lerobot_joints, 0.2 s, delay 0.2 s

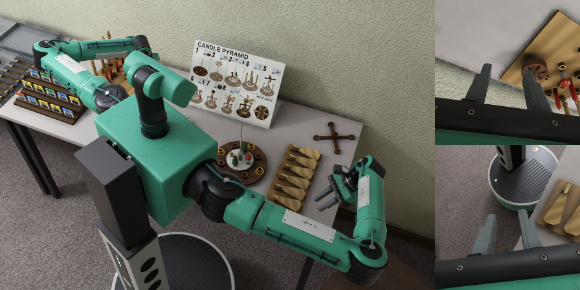R joints 76 72 -90 102 -58 100 -118, 412 -381 189, -59 36 -72, 53 85 0, 30. L joints 104 96 -120 113 63 -66 -114, 454 609 148, 27 24 -93, -67 74 0, 43. Torso joints 670. Base. Camera -389 -718 1473, 44 46 -77, 72 -70 -1
{"right_j1.pos": 76.4, "right_j2.pos": 71.9, "right_j3.pos": -89.6, "right_j4.pos": 101.7, "right_j5.pos": -58.4, "right_j6.pos": 99.8, "right_j7.pos": -118.1, "right_grip.pos": 27, "left_j1.pos": 104.1, "left_j2.pos": 96.2, "left_j3.pos": -119.6, "left_j4.pos": 112.6, "left_j5.pos": 62.6, "left_j6.pos": -66.2, "left_j7.pos": -113.7, "left_grip.pos": 40, "t1.pos": 670.1, "forward.pos": 0.0, "left.pos": 0.0, "turn_left.pos": 0.0}

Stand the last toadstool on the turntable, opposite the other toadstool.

{"right_j1.pos": 76.4, "right_j2.pos": 71.8, "right_j3.pos": -89.6, "right_j4.pos": 101.7, "right_j5.pos": -58.4, "right_j6.pos": 99.8, "right_j7.pos": -118.1, "right_grip.pos": 27, "left_j1.pos": 100.5, "left_j2.pos": 97.5, "left_j3.pos": -117.8, "left_j4.pos": 97.8, "left_j5.pos": 71.6, "left_j6.pos": -60.8, "left_j7.pos": -129.2, "left_grip.pos": 40, "t1.pos": 670.1, "forward.pos": 0.0, "left.pos": 0.1, "turn_left.pos": 0.0}
